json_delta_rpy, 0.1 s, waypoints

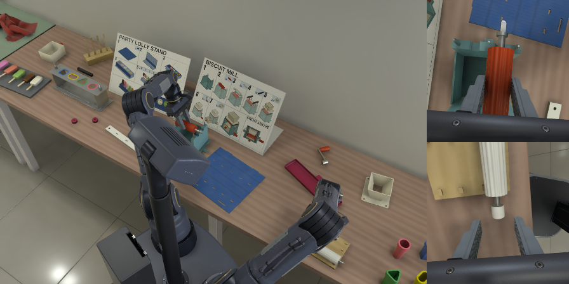R 470 -145 82, -16 -5 -99, -95 -26 17, 44. L 389 537 143, 9 -37 -92, -94 -34 4, 34. Base. Camera -275 -558 1468, 39 53 -75, 80 -60 -1

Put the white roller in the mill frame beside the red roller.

{"right": {"position": {"x": -5.3, "y": -3.2, "z": -27.8}, "rotation": {"roll": -0.1, "pitch": 0.1, "yaw": 0.2}}, "left": {"position": {"x": 0.0, "y": 0.2, "z": 0.4}, "grip": 0.00}, "base": {"forward": 0.8, "left": -0.1, "turn_left": 0.0}}
